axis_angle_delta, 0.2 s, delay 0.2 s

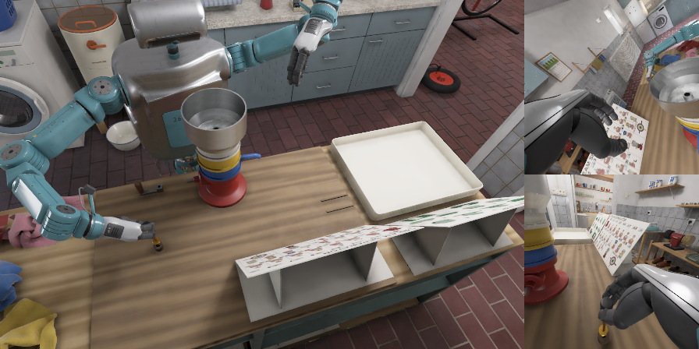R 500 -289 968, -34 46 -82, 81 58 -1, 16, tips 15 29 124, 24 60 126, 6 61 126. L 497 201 1314, 10 -14 -98, -56 81 -18, 37, tips 15 -21 124, 24 -73 125, 7 -73 125. Base. Camera 1018 -246 1767, -51 35 -79, 52 85 4

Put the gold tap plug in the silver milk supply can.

right position: -0.8 1.2 7.7; rotation: 0.94 0.23 0.25 0.1; gripper: 0.2; thumb: 0.1 1.7 -0.5; index: -0.2 -0.9 -0.3; middle: 0.0 -0.9 -0.3
left position: 0.0 0.0 0.0; gripper: 3.6; thumb: 0.0 0.0 0.0; index: 0.0 0.0 0.0; middle: 0.0 0.1 0.0
base: 0.0 0.0 0.0
